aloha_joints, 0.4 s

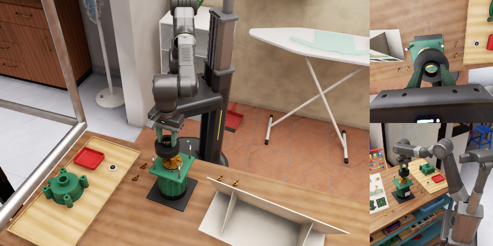R joints -69 37 65 0 77 25, 317 507 285, 0 1 -100, 70 -71 -1, 41. Torso joints 483. Base. Camera 552 1203 1037, -29 -68 -67, -92 38 2
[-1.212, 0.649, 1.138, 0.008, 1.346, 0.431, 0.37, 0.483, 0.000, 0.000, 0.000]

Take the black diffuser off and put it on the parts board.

[-1.052, 0.657, 1.095, 0.008, 1.385, 0.271, 0.28, 0.483, 0.000, 0.000, 0.000]
